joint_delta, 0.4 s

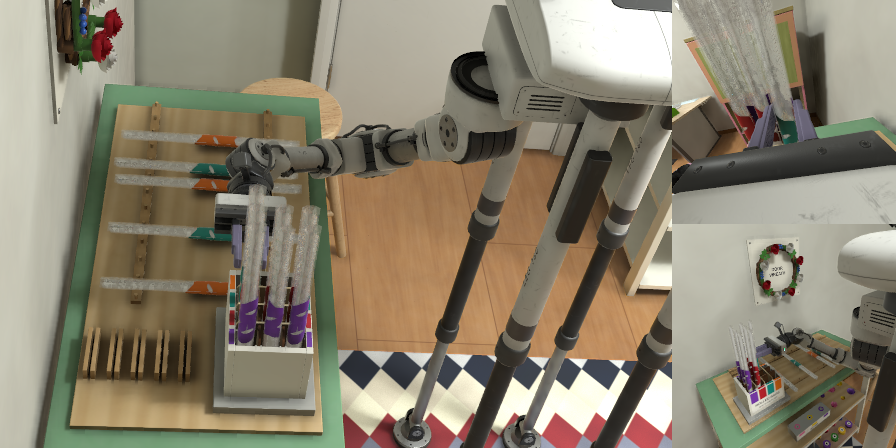R joints 72 44 -88 128 -64 50 -53, 603 213 233, 0 100 0, 100 0 0, 26. Torso joints 643. Base. Camera 688 1304 1366, -13 -71 -69, -99 6 13

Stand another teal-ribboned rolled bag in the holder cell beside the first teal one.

R588509509494557575480500 B500500500
